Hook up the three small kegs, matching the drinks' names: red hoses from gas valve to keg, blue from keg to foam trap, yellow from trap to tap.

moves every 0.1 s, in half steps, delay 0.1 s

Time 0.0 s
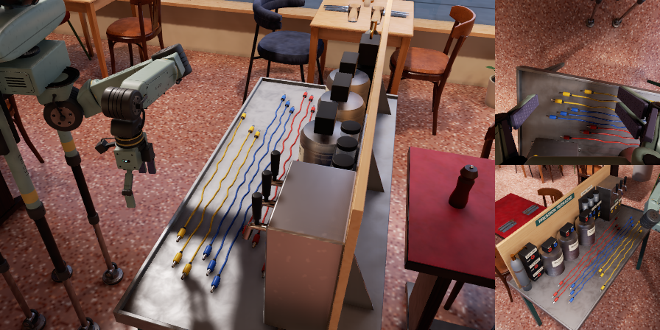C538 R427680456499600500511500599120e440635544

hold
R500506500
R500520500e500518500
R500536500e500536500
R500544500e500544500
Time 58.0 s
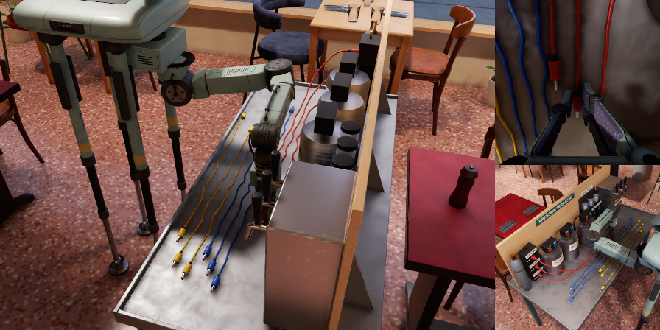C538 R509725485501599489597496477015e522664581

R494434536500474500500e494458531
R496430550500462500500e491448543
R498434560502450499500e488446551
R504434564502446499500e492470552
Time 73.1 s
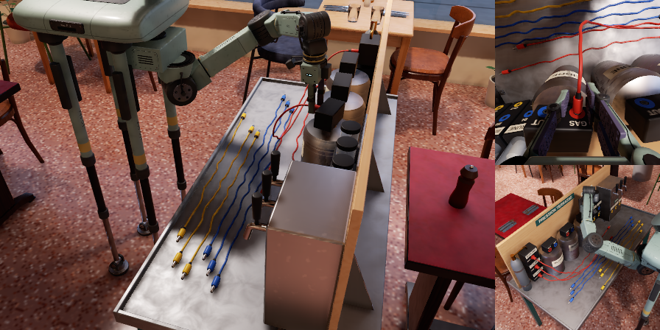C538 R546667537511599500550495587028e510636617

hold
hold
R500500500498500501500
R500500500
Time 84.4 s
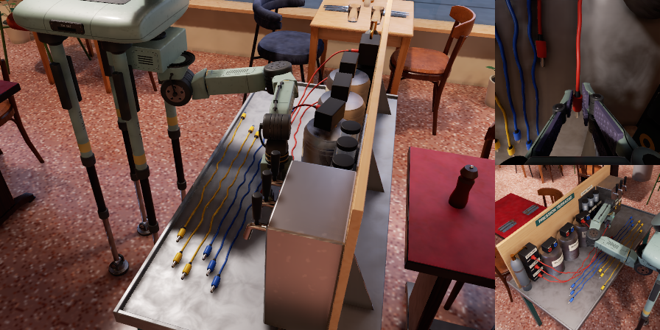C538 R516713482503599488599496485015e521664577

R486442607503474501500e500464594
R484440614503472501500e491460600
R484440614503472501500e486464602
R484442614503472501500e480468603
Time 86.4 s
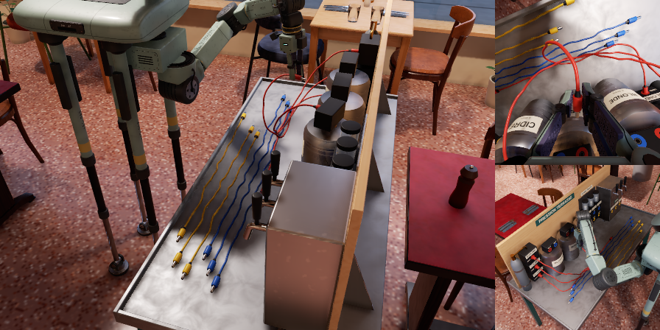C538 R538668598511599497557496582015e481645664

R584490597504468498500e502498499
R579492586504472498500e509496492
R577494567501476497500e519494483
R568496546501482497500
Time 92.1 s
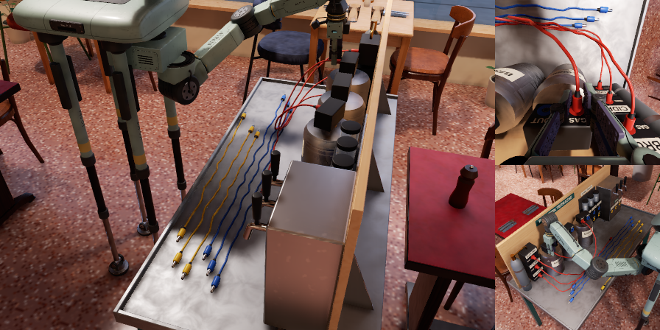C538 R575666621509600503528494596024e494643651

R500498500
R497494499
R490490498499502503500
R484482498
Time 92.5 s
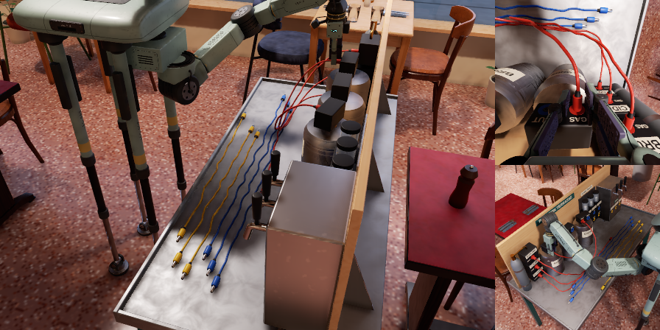C538 R575666621508600503529495596025e494643651

R475474498500504500500
R453472488500508500500
R433476477500514500500e464490527
R414486468500520500500e455494537
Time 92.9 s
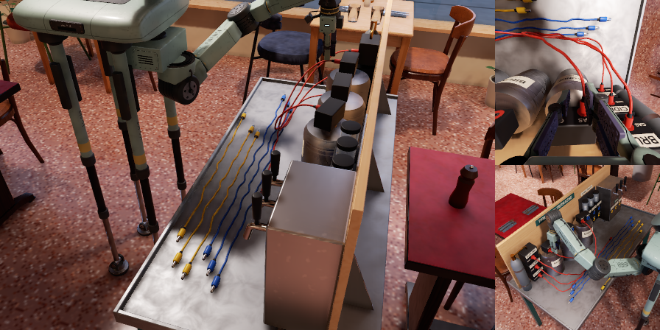C538 R566660619508600502533495594025e491641653

R399496459499524503500e454502540
R391502451499528503500e456510539
R395508445499530503500e465512530
R401516434499532503500e468498521
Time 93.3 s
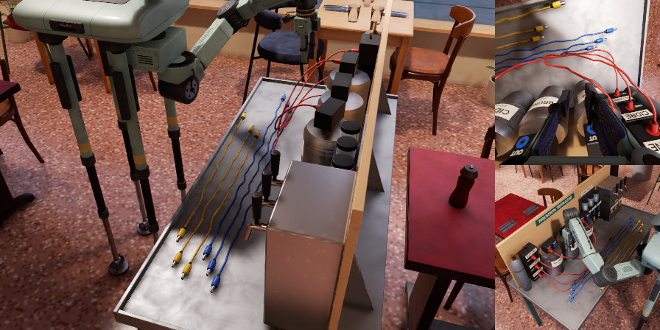C538 R542659608510600501553494585025e480642663

R410524424499534503500e474486509
R426534415499536503500e497496499
R436542404497540503500e524508490
R440546398496542502500e540512481
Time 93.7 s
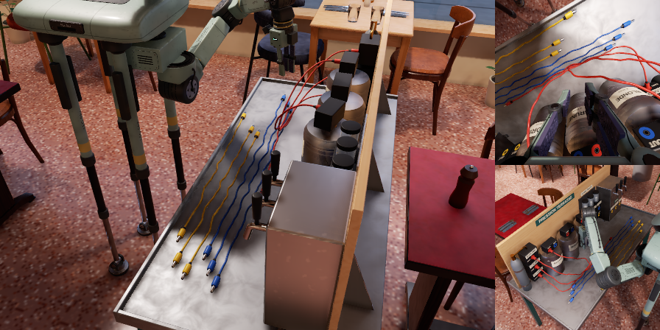C538 R525666589509600498574495567025e478640663

R442546397496540502500e547510473
R439546396496540502500e564518461
R442546397498540501500e571520452
R443546399498540501500e567510443
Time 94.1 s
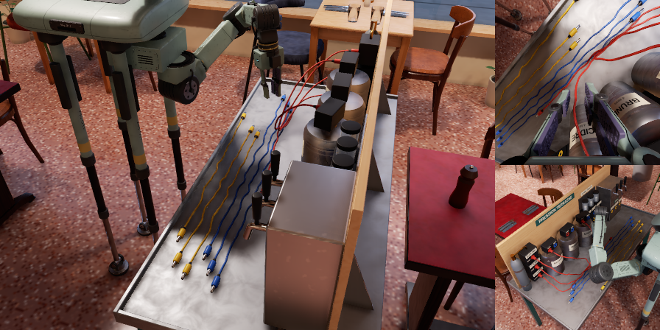C538 R512676567508600495590495542025e491643655

R441548395497542503500e564502433
R443546399497540503500e561500425
R446546397496540502500e560502413
R460548398496538502500e566520406
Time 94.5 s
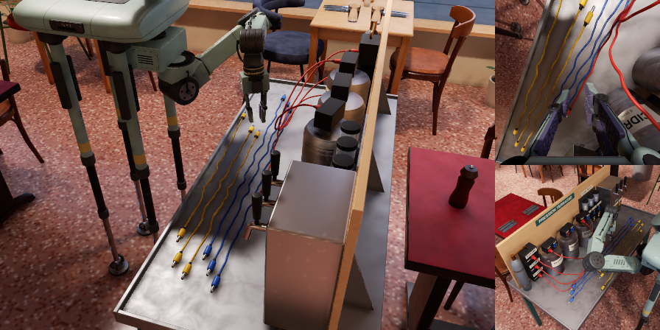C538 R500686545505600492599496513025e504643638

R472554396498538501500
R493558398498534501500
R511560399496532500500
R523562398496532500500
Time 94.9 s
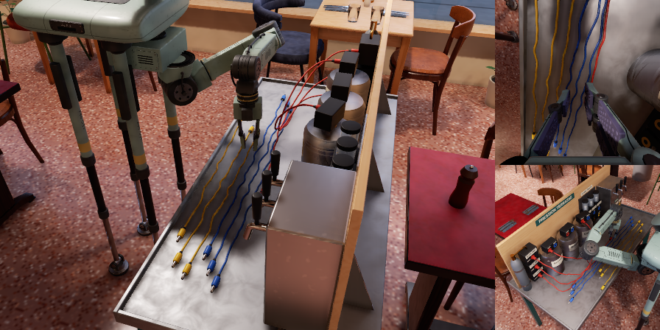C538 R497697525502600491599497490025e514647621

R529560407498528501500e527534418
R527552423498522501500e519528433
R520538441497516499500
R513524464497510499500
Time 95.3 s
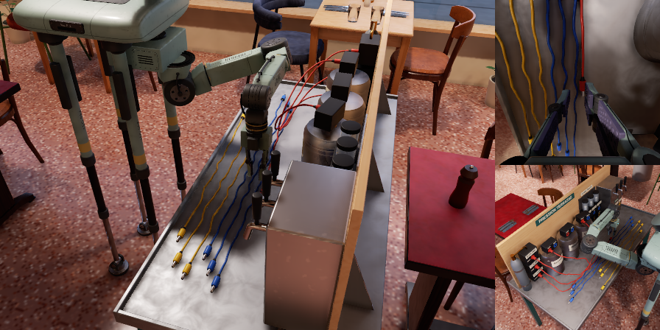C538 R503710506499599490595498470025e521655600

R507512482497506499500
R504504494
hold
hold
hold
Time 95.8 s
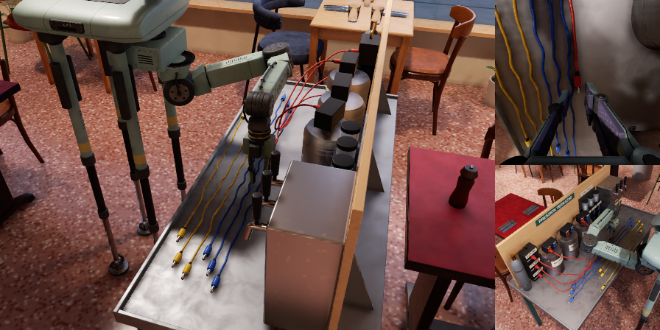C538 R504711503499599489594497467025e522657598

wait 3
R503508486500498500500
R506516469502494499500
R509528455502492499500
R510536448499492498500e501510452
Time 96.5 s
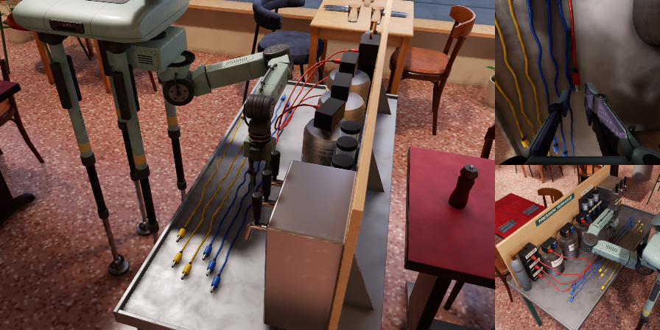C538 R504713500500599489595497469025e522658595

R508544464499494498500e502514469
R504548483e504520483
R498542496e504520494
R494530501e503514501
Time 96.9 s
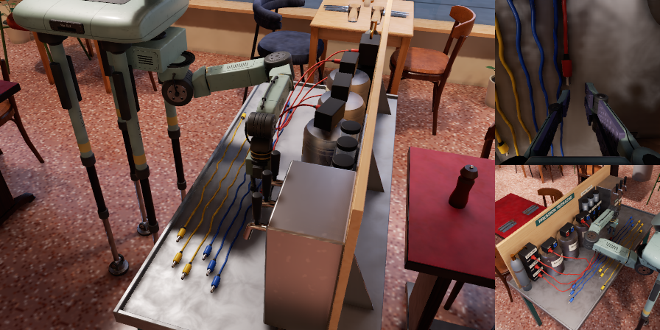C538 R506723492501599490596496473025e522661587

R489516505e502506504
R484506507e501498506
R483502505
R486500504500500500522
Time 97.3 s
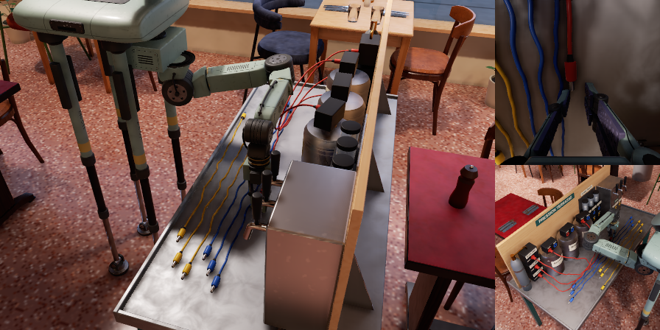C538 R503727493501599489596496473025e523663588

hold
hold
hold
hold
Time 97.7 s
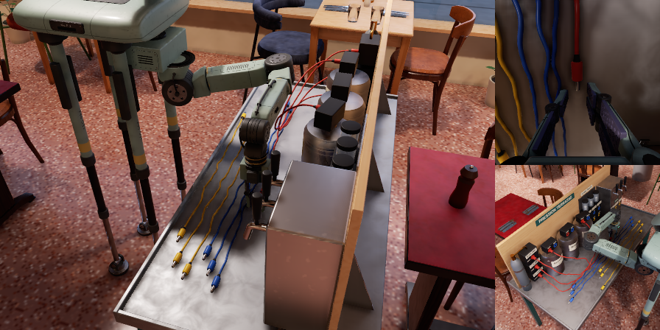C538 R502727493501599489596496473036e523662588

hold
hold
R496502500
R492502501500500500478
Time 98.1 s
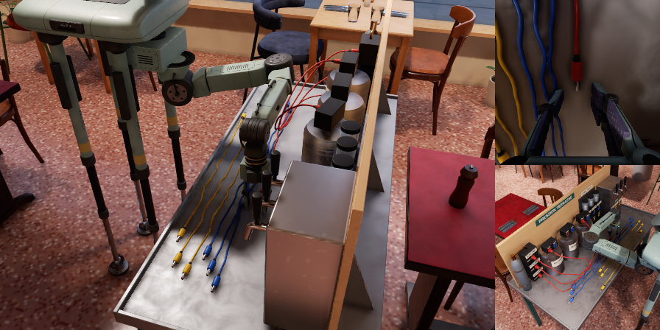C538 R502727493501599489596496473047e523662588

R495502504
R503502507
R508500514
R511498521
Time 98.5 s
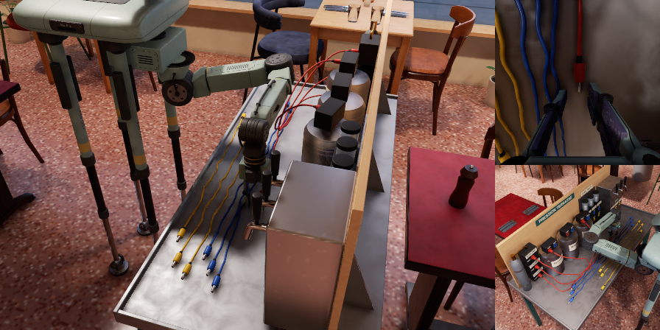C538 R501727495501599489596496473027e523663589

R511500530
R510500533
R511500535
R511500535e498496536
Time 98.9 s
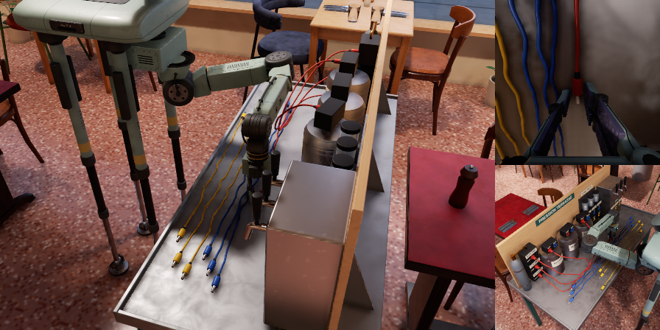C538 R504727501501599489596496473025e523663597

R508500529e497494528
R504500520
R502500510
hold
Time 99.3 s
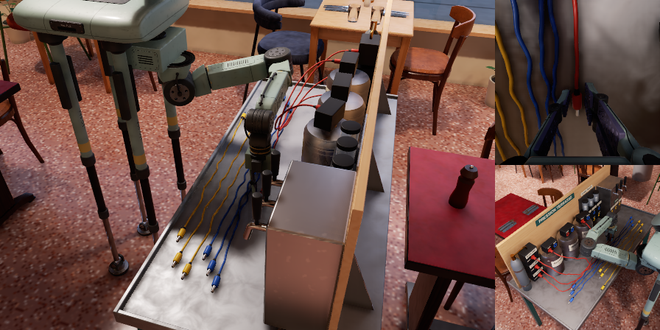C538 R505727507501599489596496473025e523663602

hold
hold
hold
R500504500501496502500
R500506500501492502475
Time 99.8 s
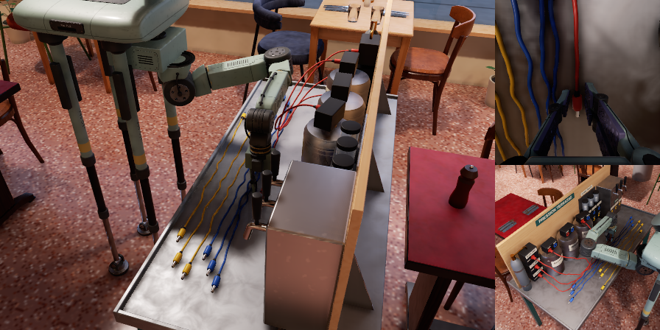C538 R505727507501599489596496474025e523663602

R500504500500494500500
hold
hold
hold
